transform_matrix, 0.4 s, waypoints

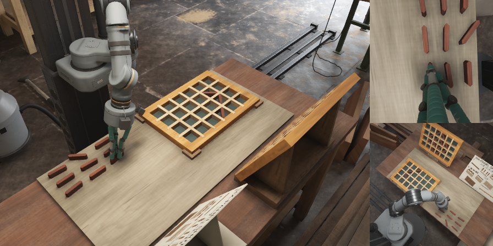R 455 -187 44, 5 -31 -95, -79 -59 15, 15. Base. Camera 1186 -592 963, -50 52 -69, 72 70 1
matrix: 0.608 -0.793 0.049 0.455 -0.747 -0.591 -0.305 -0.187 0.271 0.149 -0.951 0.044; gripper: 0.015
base: 0.000 0.000 0.000

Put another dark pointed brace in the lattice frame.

matrix: 0.608 -0.792 0.049 0.455 -0.746 -0.592 -0.305 -0.186 0.271 0.149 -0.951 0.077; gripper: 0.009
